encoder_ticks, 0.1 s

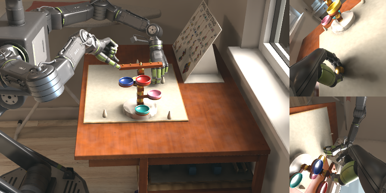R joints 109 49 -91 134 74 -42 -20, 405 -24 233, 72 17 -67, -23 97 0, 23, tips 15 21 124, 15 74 125, 7 43 74, -10 40 66, -21 39 60. L joints 89 49 -102 74 126 -57 -64, 545 243 24, 0 0 -100, -26 97 0, 18, tips 15 -30 123, 23 -63 125, 7 -64 124, -10 -40 62, -21 -39 56. Torso joints 293. Base. Camera 608 -1557 982, -5 86 -50, 100 7 2
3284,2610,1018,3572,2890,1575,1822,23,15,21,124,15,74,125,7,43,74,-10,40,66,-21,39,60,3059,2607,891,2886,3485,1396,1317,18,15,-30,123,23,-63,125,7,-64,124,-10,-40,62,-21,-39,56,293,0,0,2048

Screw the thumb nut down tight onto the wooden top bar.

3284,2611,1018,3572,2890,1575,1822,23,15,20,124,15,74,125,7,43,74,-10,40,66,-21,39,60,3077,2613,890,2904,3475,1398,1355,3,15,-38,121,23,-58,123,6,-59,123,-10,-40,59,-20,-39,55,293,0,0,2048
